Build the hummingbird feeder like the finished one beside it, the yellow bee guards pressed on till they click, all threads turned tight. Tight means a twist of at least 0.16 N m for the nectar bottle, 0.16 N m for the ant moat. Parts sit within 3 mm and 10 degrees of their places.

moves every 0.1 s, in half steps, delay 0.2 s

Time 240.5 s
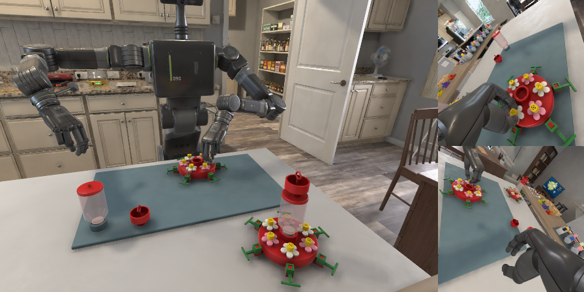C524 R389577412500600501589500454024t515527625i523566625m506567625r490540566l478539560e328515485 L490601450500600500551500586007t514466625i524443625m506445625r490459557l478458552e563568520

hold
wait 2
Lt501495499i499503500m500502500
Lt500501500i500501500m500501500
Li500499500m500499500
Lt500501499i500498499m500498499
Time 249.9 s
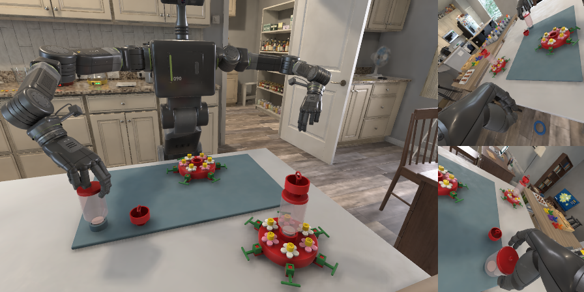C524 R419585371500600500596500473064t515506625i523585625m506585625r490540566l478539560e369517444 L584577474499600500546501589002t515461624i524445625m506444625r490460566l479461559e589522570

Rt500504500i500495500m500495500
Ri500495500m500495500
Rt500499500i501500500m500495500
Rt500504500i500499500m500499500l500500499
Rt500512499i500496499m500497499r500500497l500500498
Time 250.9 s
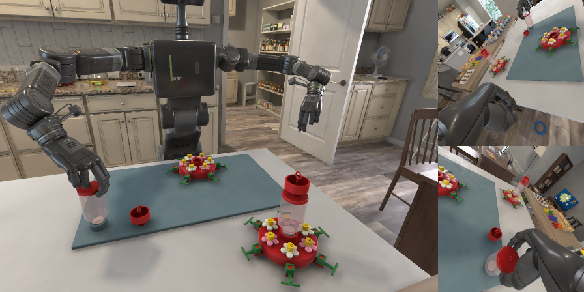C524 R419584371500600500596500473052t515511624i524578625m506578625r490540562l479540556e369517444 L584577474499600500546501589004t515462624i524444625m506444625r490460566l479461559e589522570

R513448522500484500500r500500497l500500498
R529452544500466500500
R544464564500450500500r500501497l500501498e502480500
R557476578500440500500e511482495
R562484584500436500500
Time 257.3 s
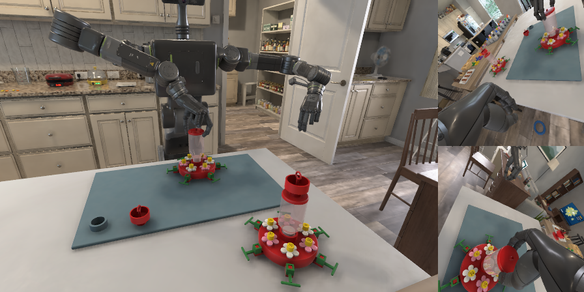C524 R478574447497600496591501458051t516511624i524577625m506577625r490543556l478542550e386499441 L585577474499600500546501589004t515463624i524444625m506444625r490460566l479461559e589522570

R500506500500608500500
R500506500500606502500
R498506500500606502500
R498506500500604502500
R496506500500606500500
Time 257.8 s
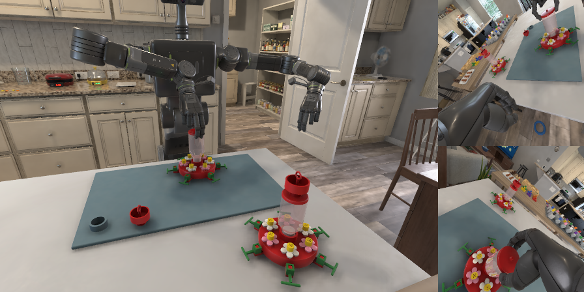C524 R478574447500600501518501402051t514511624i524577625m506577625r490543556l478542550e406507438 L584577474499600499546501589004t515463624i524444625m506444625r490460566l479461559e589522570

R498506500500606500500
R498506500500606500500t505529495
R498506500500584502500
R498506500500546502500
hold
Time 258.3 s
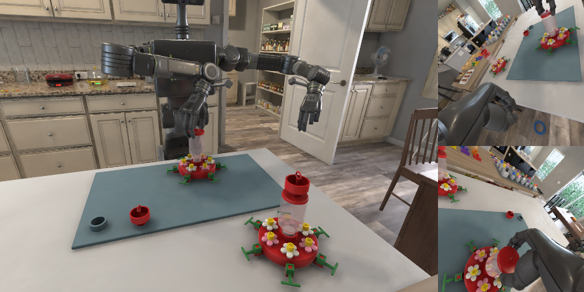C524 R477575448501600500437500422051t514511624i524577625m506577625r490543556l478542550e422515439 L584577474499600499546501589004t515463624i524444625m506444625r490460566l479461559e589522570

hold
Rt506528495i498487498m499487497e508492503 L494498497
R498504498t503513499i499494499m500494499 L480500496496498501500
R498502498t499500500i501500500m501500500e508478503 L460504495492496503500
Rt499499500i501501500m501501500e508476503 L433510492485492506500
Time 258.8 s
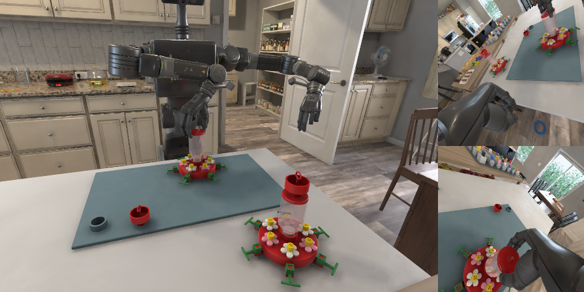C524 R477575448500600500429500430051t515511624i524577625m506576625r490543556l478542550e424513440 L584577474499600499546501589004t515463624i524444625m506444625r490460566l479461559e589521571

R500498500500496500500t499499500i500502500m500502500 L413510489481488510500
R502494502500488500500t500499500i500502500m500502500e507468505 L399512487474484511500
R501490504500476500500t500498500i500503500m500503500 L393514489472484511500
R501492504500462500500t501495500i500508500m500509500r500498503l500499501 L406512492477488509500
R500496502500450500500t501498500m500510500r500498506l501498505 L422508492481490508500
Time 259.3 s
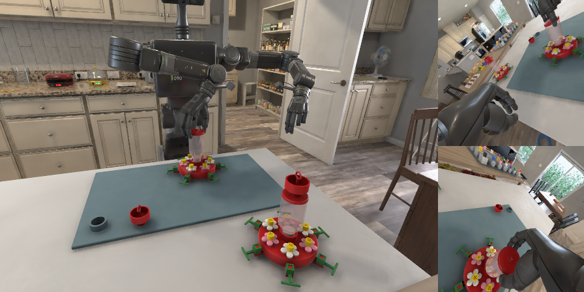C524 R478574448500600500432500427057t514508624i524580625m506580625r490543556l478542550e424507440 L566580471494599484537517591004t515463624i524444625m506444625r490460566l479461559e588517575

R498498500500442500500m500507500r500499505l500498504 L438506492483492506500
R498498500500440498500m500501500r500500503l501499506e466478496 L440506493485492506500
R498498500500440498500r500500502 L440508495485492506500
R498498500500442500500m500498500r500500502l501500504 L442506495485492504500
R498498502500442500500r500500502l500500502 L442506493485492504500
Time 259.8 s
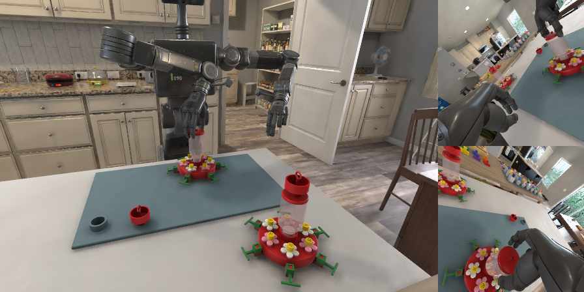C524 R478574448500600500470500405068t514505624i524587625m506589625r490541561l479539557e417502439 L548582469490594469529533590004t515463624i524444625m506444625r490460566l479461559e588520574

R498498500500442500500r500500502 L444506493485492504500
R498498500500426500500r500500502e434482498 L427510491481490504500
R496500500502402500500r500500502 L405512488475486505500
R496498500502384500500e386486506 L387514486469484506500
R496498501500380498500 L385514486467482506500
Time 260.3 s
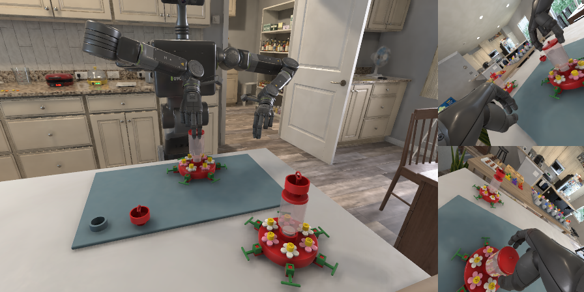C524 R478574448499600500525500403067t514506624i524587625m506587625r490541565l479539559e402499439 L533585467489589456521546586004t515463624i524444625m506444625r490460566l479461559e586538571

R498498500500388498500e411486515 L395514487469484502500
R498500500500402498500 L407512488473486503500
R500498500502412498500 L419510490478488501500
R500498500502424498500 L429510491482490502500
R500496496500436498500 L438510492484492500500
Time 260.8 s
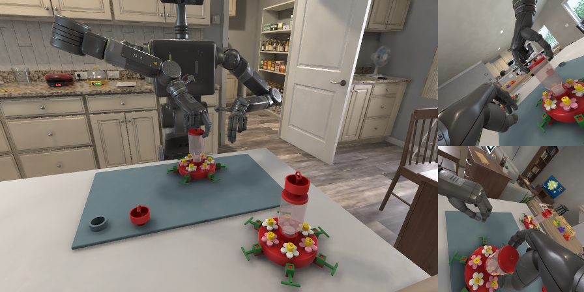C524 R478574448499600500592501460067t514506624i524587625m506587625r490541566l479539559e384495442 L508587463493575434508566575004t515463624i524444625m506444625r490460566l479461559e561575574

R500498496498442498500 L442510493484492500500
R500498498500442500500 L446510493484492500500
R500500500500438500500 L446512493486494500500
R500500500500428500500 L446514493486494500500
R500500500500420500500 L446516493486492500500e409524515
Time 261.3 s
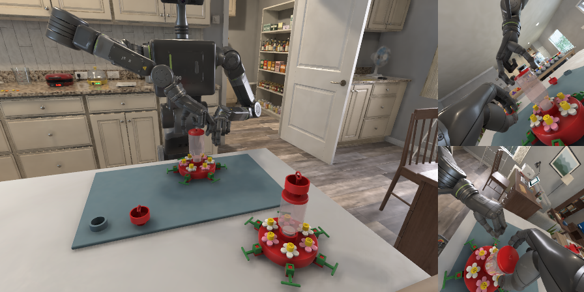C524 R478574448499600500599501512067t514506624i524587625m506587625r490541566l479539559e383497442 L493590461498565424502576565004t515463624i524444625m506444625r490460566l479461559e538588578

R500498500500410500500 L452518494488494501500e424518511
R502498502500396500500 L464522496492496501500e449510504
R502500500500384500500 L480524498496498500500e474506501
R504500500500376500500 L492522499498500500500e490502499
R502500500500376500500 L500518500
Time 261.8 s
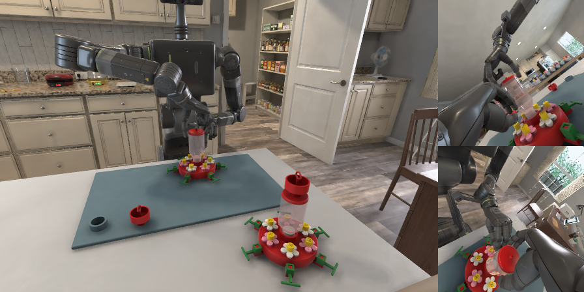C524 R477574448500600499565501576067t515506624i524587625m506587625r490541566l479539559e393512438 L482594460501558419499581558004t515463624i524444625m506444625r490460566l479461559e522592580

R502498500500376500500e615506502 L502516500
R500500500500376502500 L502516500
R500500500498376502500e603492515 L502518500
R498500500498376502500 L502516498t500504501
R498500498496376501500e576474519 Lt499507502
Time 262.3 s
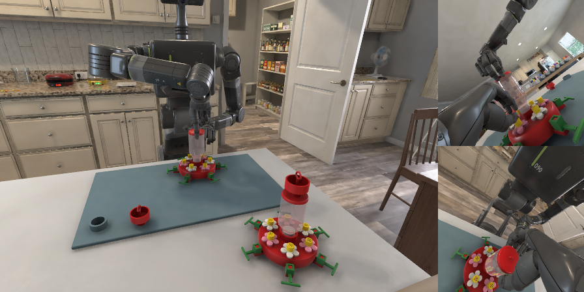C524 R478574448501600501468499595067t515506624i524587625m506587625r490541566l479539559e418514438 L482598460501557418499582557000t515458623i524444625m506444625r490460566l479461559e522592580

R499500496498388502500e560458520 L500508496t499510503
R501498494498410502500 Lt498512504e500498498
R499498496500440500500 Lt498514504
R499500496500470500500 Lt498516505
R498502498 Lt498516504
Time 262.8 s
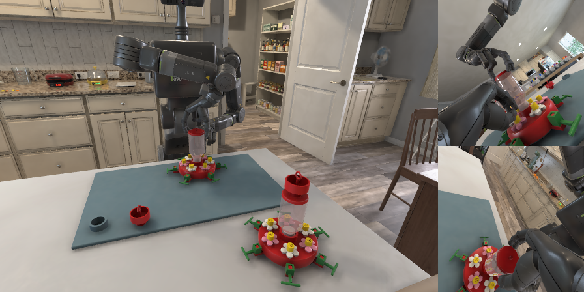C524 R478573448500600500406500535067t514506624i524587625m506587625r490541566l479539559e430507442 L482599460501557418499582557000t516455622i524444625m506444625r490460566l479461559e522592580

Lt498518504
L500510496t498519504
Lt498520504
Lt498522504
R501500494 Lt498523505
R501502492 Lt497524505
Lt497525505
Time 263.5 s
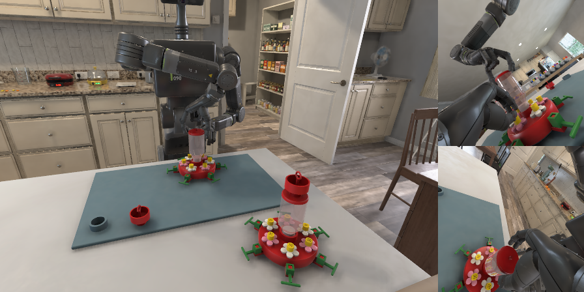C524 R478574448500600500404500527067t514506624i524587625m506587625r490541566l479539559e430507442 L482599460501557418499582557000t516457622i524444625m506444625r490460566l479461559e522592580

Lt497526504
Lt497526504
Lt497527504
Rt500501500i499497500m500499500 Lt497528503
R500500498500502500500t500505500i499494500m500495500 Lt497529503
R500500498500504500500i500494500 Lt497530503
R500500498500506500500t500505500i500494500m500495500 Lt497530504
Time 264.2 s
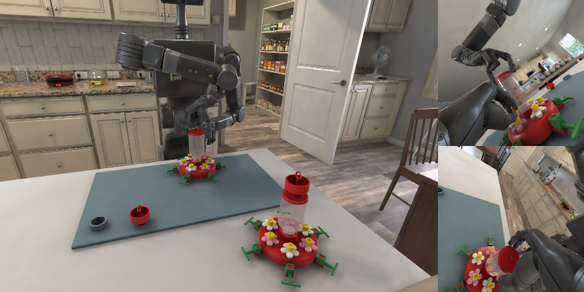C524 R478574448500600500404500528063t515507624i524584625m506586625r490541566l479539559e430508442 L482598460501557418499582557000t515459623i524444625m506444625r490460566l479461559e522592580

R500500498500508500500t500505500i500500501m500495500 Lt497531504
R500500498500514500500m500500501 Lt497531504
R502500498500524498500t501501500i500499500m500499500 Lt497532504
R500502498500542498500t501511499i499493499m500494499r500500499l500500499
R500502498500562500500t502521497i499487498m500488497r500500497l500500497
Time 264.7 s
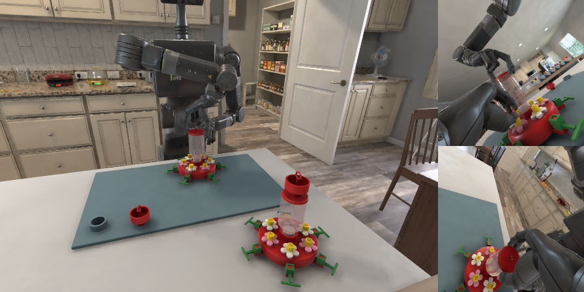C524 R478574448500600500407500537056t514512624i524582626m506583626r490541566l479539559e430508442 L482598460501556417499583556001t515460623i524444625m506444625r490460566l479461559e522592580

R500504496500580500500t502527495i499485498m500486496l501500497 Lt497532503
R500504498500594500500r500500497
R500506496500602500500t502527495i498484498m499485497r500500497l501501498
R500504498502604500500l500500498 Lt497533503
R500504498500604498500r500500497l500500498
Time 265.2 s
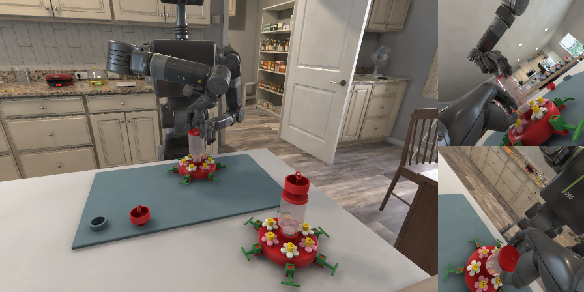C524 R478575448500600499450501587051t515514624i524580625m506580625r490541562l479540556e421513439 L482598460501556417499583556002t515460623i524444625m506444625r490460566l479461559e522592580

R500504496500602498500m500486497l500500498
R502504496500602500500r500501497l500501498
R502504496500604500500 Lt498533503
R502504496500604500500
R500504496498602498500t502528494r499501498l500501498
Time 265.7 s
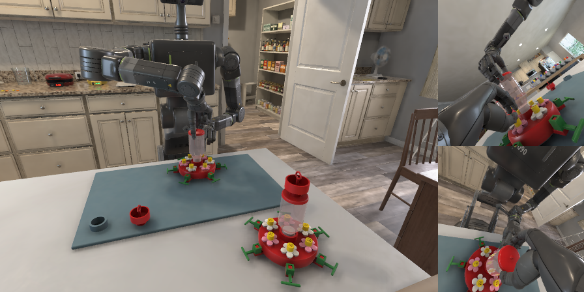C524 R478575448499600500534501594051t515514624i524579625m506580625r490541558l479541553e400516437 L482598460501556417499583556002t515460623i524444625m506444625r490460566l479461559e522592580

R500504496498604500500
R500504496498604500500
R500504496498604500500
R501506494496598498500
R499506494490590499500 Lt498534503
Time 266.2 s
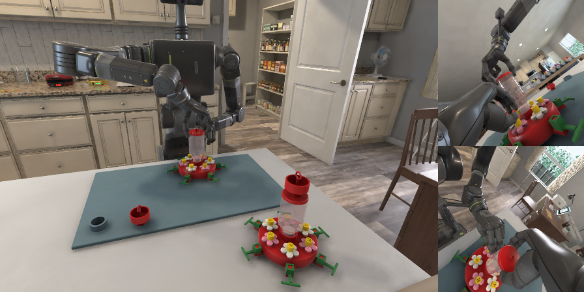C524 R478575448499600500594501535051t516514624i524579625m506580625r490542556l478542551e382511440 L482598460501556417499583556002t515461623i524444625m506444625r490460566l479461559e522592580

R499506496492590501500
R500504496500606502500
R502504496506618499500
R502504496502618496500
R502506496500610500500
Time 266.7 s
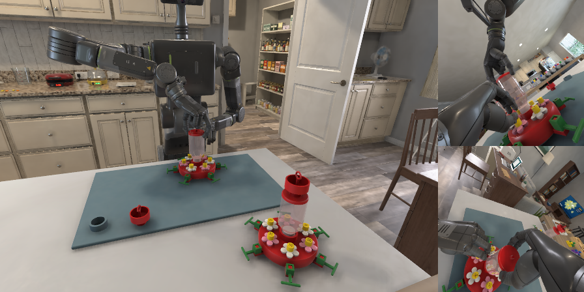C524 R478575448499600501589501455051t516514624i524579625m506580625r490542556l478542551e382507440 L482598460501556417499583556002t515461623i524444625m506444625r490460566l479461559e522592580

R502506496498606502500
R502504496498604504500
R500504496498604504500
R500504496500604502500
R500504496500604502500 Lt499534503
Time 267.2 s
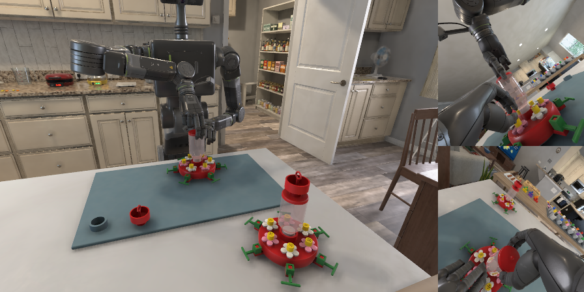C524 R478575448501600501520500402051t515513624i524579625m506579625r490542556l478542551e403514437 L482598460501556417499583556002t515461623i524444625m506444625r490460566l479461559e522592580

R500506496500602502500
R500504498500602504500 Lt498533503
R500504498501596504500
R500504498502580502500
R500504498500548502500
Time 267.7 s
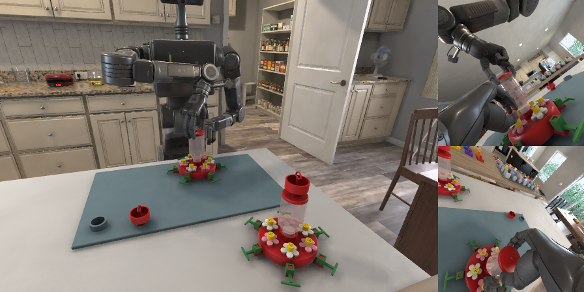C524 R478575448501600500440500420050t514513624i524578625m506579625r490542556l478542551e422517439 L482598460501556417499583556002t516461623i524444625m506444625r490460566l479461559e522592580

Lt498532504
hold
hold
R500502496t503525496i499489499m500489498r500501500e500484500
R500500496502498500500t501510499i499495500m500495499e504474502
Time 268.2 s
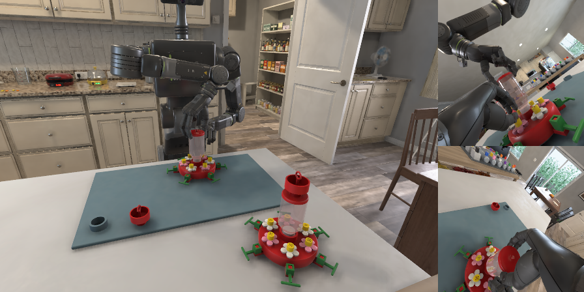C524 R478575448500600499424500435050t514513624i524578625m506579625r490542556l478542551e426515440 L482598460501556417499583556002t516460624i524444625m506444625r490460566l479461559e522592580

Rt500499500i500501500m500501500r500499500
R500500496500494500500t500499500r500499500 Lt498533502
R500498498500486500500t500499500i500501500m500501500
R500494498500472500500t500499500i500502500m500502500 Lt498532502
R500494496500438500500t500496500i500504500m500504500l500500501 Lt497531503
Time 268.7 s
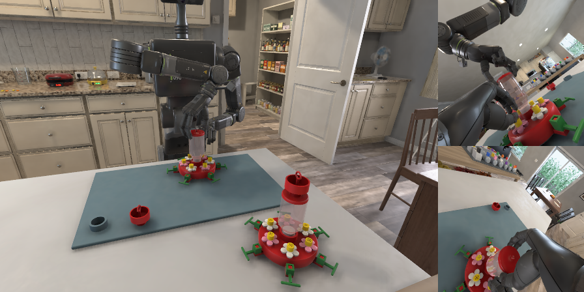C524 R478575448500600500427500432055t514511624i524580625m506581625r490541556l478542551e426511440 L482598460501556417499583556002t516460624i524444625m506444625r490460566l479461559e522592580

R499496496500404500500t501493500i500507500m500508500r500499504l500499501
R498500498500382500500t501495500i500505500m500506500l501498505e425460489
R498500498500378500500t501498500m500502500r500499507l500499503
R498500498500376500500t500501500l501499505
R498498498500376500500t500501500r500500504e381482499
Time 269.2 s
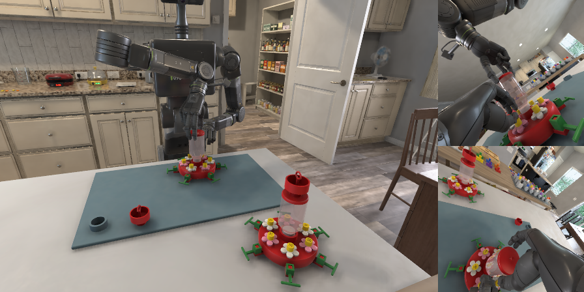C524 R478575448501600500494500400068t515505624i524587625m506589625r490540561l478540554e412504438 L482598460501556417499583556002t516460623i524444625m506444625r490460566l479461559e522592580

R500500498500376500500r500500502l501499504 Lt497532503
R500498498500380500500r500500502l500500502e391480515
R500502498500390500500l500500502
R500500498502402500500
R502498496502414500500
